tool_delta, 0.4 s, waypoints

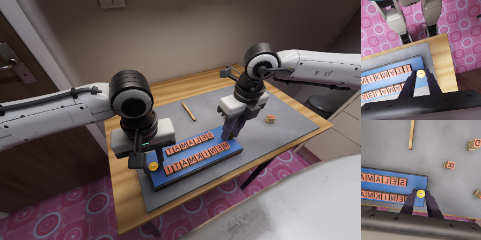R 171 400 303, 0 100 0, 91 0 41, 31. L -79 400 189, 0 100 0, -96 0 -29, 32. Base. Head -25 47. Camera 458, 0 73 68, 100 0 0

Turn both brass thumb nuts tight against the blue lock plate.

R499502468500500500529 L501508469500500497528 E501500
